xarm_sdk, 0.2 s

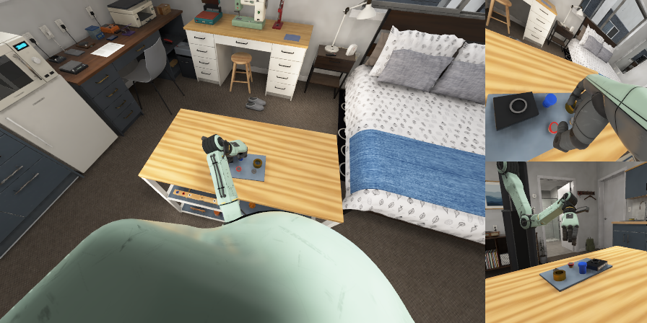R 514 351 125, 0 -1 -100, 96 -29 0, 27, tips 22 24 130, 22 86 130, 7 52 89, -13 48 79. Camera 102 57 884, 46 28 -84, 53 -85 1
arm.set_servo_cartesian([514.3, 351.3, 124.9, 180.0, 0.5, 73.1])
arm.set_gripper_position(196)
arm.move_thumb(21.7, 23.6, 129.8)
arm.move_index(22.4, 86.1, 129.6)
arm.move_middle(7.5, 52.5, 89.3)
arm.move_ring(-12.9, 48.1, 79.5)

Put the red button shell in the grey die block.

arm.set_servo_cartesian([512.0, 335.2, 104.0, 180.0, 0.6, 71.1])
arm.set_gripper_position(179)
arm.move_thumb(21.7, 23.6, 128.8)
arm.move_index(22.4, 87.1, 130.6)
arm.move_middle(7.5, 52.5, 90.3)
arm.move_ring(-13.9, 48.1, 79.5)
